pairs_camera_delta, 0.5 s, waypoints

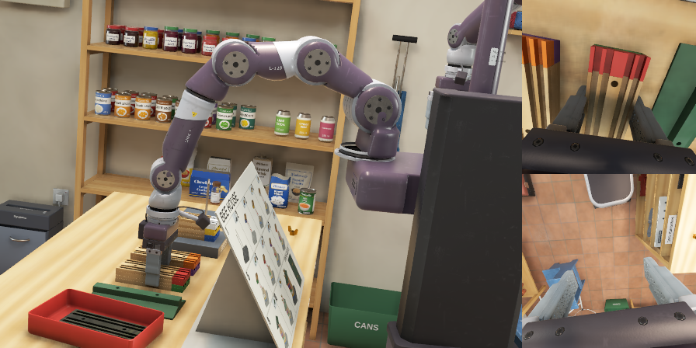R 476 -119 1769, -10 97 24, -99 -10 -2, 94. L -224 217 1514, -11 96 24, -18 22 -96, 58. Base. Camera 611, 10 -97 -24

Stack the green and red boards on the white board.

R: position x=+0 y=+0 z=+0 rotation rx=+0.0 ry=+0.0 rz=+0.1 | L: position x=+11 y=-75 z=-4 grip=-11 | base forward=+0 left=+0 turn_left=+0.0
